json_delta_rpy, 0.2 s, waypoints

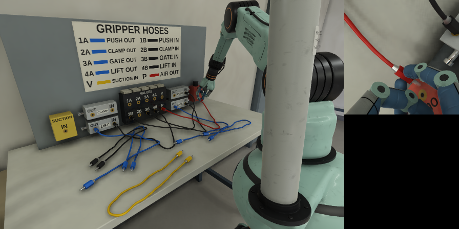R 579 -360 71, 36 1 -93, 93 1 36, 19, tips 0 27 100, 13 4 145, -10 5 145. Base. Camera -160 485 413, 72 -58 -37, -63 -78 -1

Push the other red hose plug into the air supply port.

{"arm": {"position": {"x": -0.4, "y": 0.4, "z": 0.4}, "rotation": {"roll": 0.1, "pitch": -0.2, "yaw": -0.7}, "grip": 0.03, "index": {"index_x": -7.4, "index_y": -1.4, "index_z": -3.1}, "middle": {"middle_x": 7.8, "middle_y": -0.6, "middle_z": -3.4}}, "base": {"forward": -0.4, "left": 0.0, "turn_left": 0.0}}
